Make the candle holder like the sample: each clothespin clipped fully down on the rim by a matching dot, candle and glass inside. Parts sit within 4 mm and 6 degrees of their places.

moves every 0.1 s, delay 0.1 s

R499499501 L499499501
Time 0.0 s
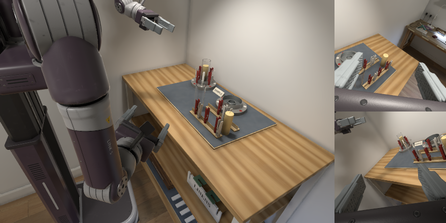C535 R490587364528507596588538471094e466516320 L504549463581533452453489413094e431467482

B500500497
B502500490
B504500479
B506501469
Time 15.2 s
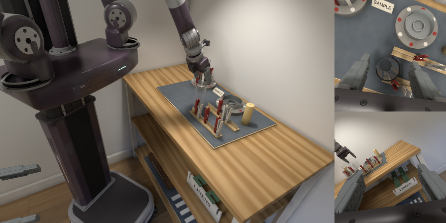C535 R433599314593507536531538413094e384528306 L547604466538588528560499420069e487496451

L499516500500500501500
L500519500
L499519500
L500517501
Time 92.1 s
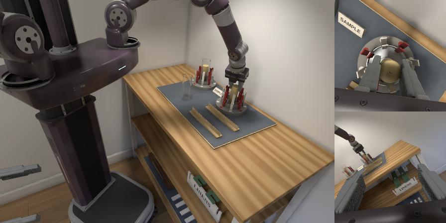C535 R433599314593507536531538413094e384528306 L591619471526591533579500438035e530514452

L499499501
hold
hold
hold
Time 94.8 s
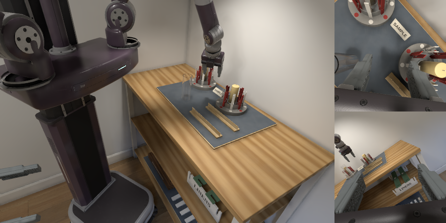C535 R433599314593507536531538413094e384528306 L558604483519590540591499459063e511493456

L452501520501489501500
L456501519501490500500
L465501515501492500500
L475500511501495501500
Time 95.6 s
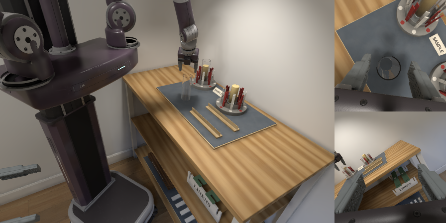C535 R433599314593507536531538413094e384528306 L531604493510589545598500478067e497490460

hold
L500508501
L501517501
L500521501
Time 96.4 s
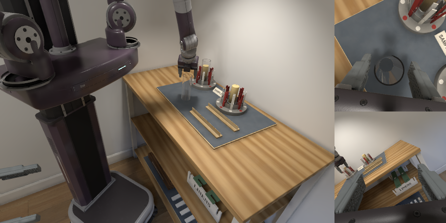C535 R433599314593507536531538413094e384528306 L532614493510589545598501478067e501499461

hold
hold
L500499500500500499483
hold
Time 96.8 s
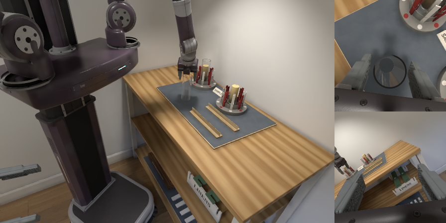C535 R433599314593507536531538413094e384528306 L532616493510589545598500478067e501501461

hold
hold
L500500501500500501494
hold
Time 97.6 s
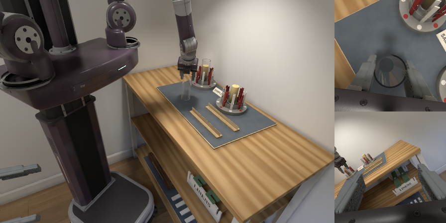C535 R433599314593507536531538413094e384528306 L532615493510589545598500478049e500499460

L500452500500500500500
L504446499500501500500
L510446497500503500500
L521452493500507500500
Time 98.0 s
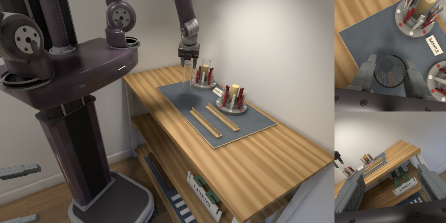C535 R433599314593507536531538413094e384528306 L532595492511589545597500477049e494483459

L533461488500511500500
L544473484500515500500
L551484481500517500500
L553493479500518500500
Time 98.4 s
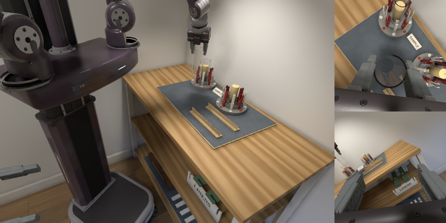C535 R433599314593507536531538413094e384528306 L545579488517589543593500463049e493473457

L554497478500519499500
L554499478500519499500
L553500478499519499500
L551501479499518499500
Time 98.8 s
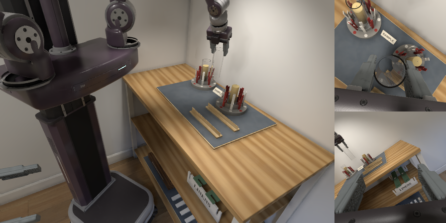C535 R433599314593507536531538413094e384528306 L568577480527589537580501440049e504476455

L548502480500517499500
L537504484500513499500
L524505490499509499500
L512503496499505498500
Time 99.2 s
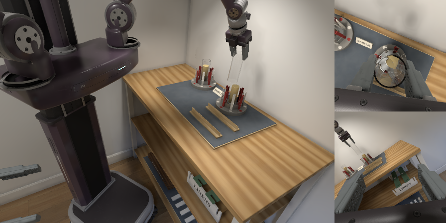C535 R433599314593507536531538413094e384528306 L588579472535589530564501423049e515482453

hold
hold
hold
L499507500501500500500
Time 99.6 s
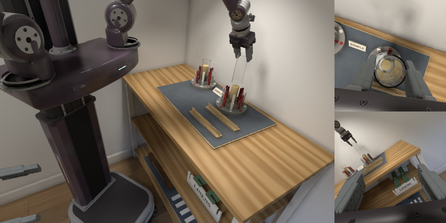C535 R433599314593507536531538413094e384528306 L591580471537589527560499420049e517483453

L499516499
L499523500
L499526501
L499527501500500500500
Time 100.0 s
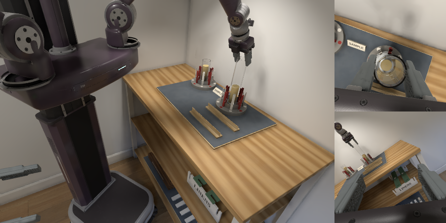C535 R433599314593507536531538413094e384528306 L591586471537588528560500420049e519487453

L499527501
L499526501
L499526501
L499522501
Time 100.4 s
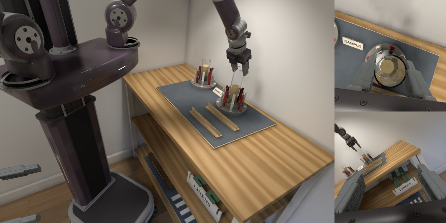C535 R433599314593507536531538413094e384528306 L591598471537588528560501420049e523495453

L498518501
L499509500
hold
hold
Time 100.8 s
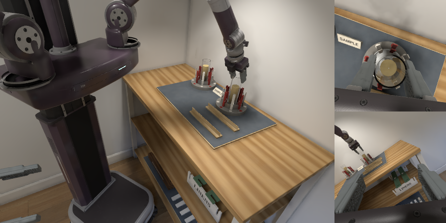C535 R433599314593507536531538413094e384528306 L591606471537588528560500420049e525502453

hold
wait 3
L499498501
hold
hold
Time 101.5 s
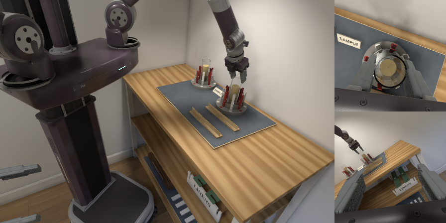C535 R433599314593507536531538413094e384528306 L591606471537588528560500420049e525501453

hold
L499500501
L499502501
L499504501
L499504501
L500503501
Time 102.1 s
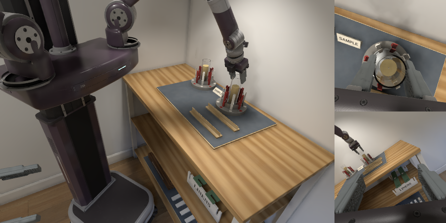C535 R433599314593507536531538413094e384528306 L591607471537588528560501420049e525502453

L500503501
L499504501
L498504501
L499504501
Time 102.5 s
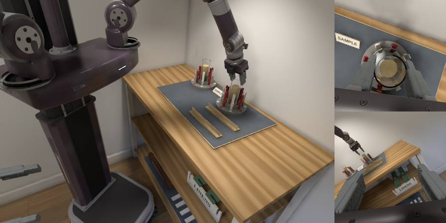C535 R433599314593507536531538413094e384528306 L591609471537588528560500420049e526504453

L500503501
L499503500
L499504500
L499504501
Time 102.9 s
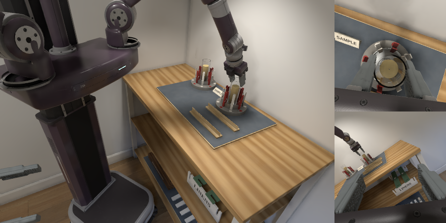C535 R433599314593507536531538413094e384528306 L591611471537588528560500420049e526506453

L499504501
L499499501
hold
hold
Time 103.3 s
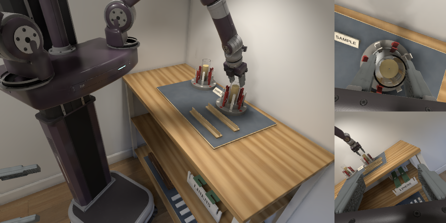C535 R433599314593507536531538413094e384528306 L591611471538588528560500420049e526506453

hold
hold
hold
L499499501500500500519
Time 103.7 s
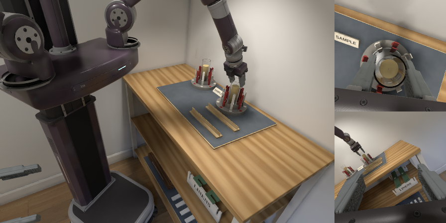C535 R433599314593507536531538413094e384528306 L591611471537588528560500420049e526506453

hold
hold
hold
L499498501
L499490501
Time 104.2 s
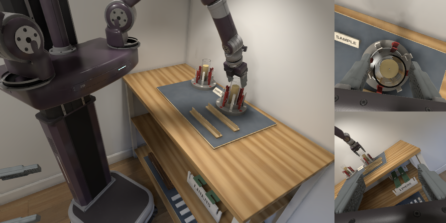C535 R433599314593507536531538413094e384528306 L591611471537588528560500420068e526506453

L497480501
L493469500
L487462500
L476463499
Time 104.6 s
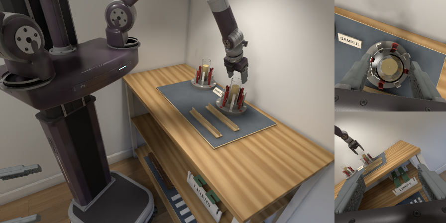C535 R434599314593507536531538413094e384528306 L590604471537588529560500420068e523499453

L467468498
L460478498
L459487498
L465495499
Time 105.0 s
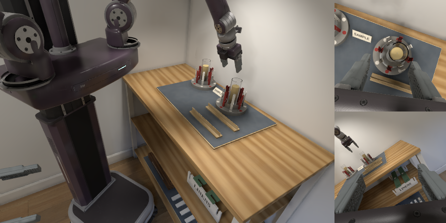C535 R433599314593507536531538413094e384528306 L578590469538588528560500420068e512485452

L473499500
L485501500
hold
hold
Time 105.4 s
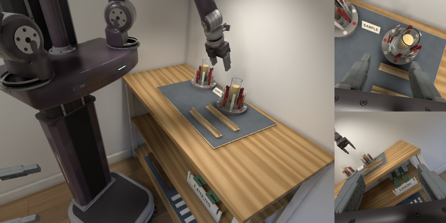C535 R433599314593507536531538413094e384528306 L566589468538588529560500420068e503482451

hold
hold
hold
hold
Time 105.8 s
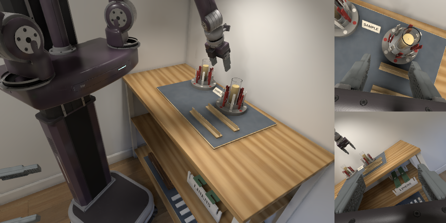C535 R433599314593507536531538413094e384528306 L566589468537588529560500420068e503482451

hold
hold
hold
hold
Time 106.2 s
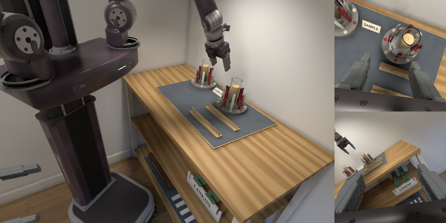C535 R433599314593507536531538413094e384528306 L566589468537588529560500420068e503482451

hold
hold
hold
hold
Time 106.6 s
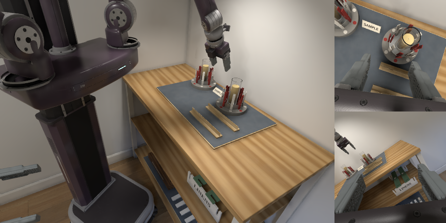C535 R433599314593507536531538413094e384528306 L566589468537588529560500420068e503482451

done
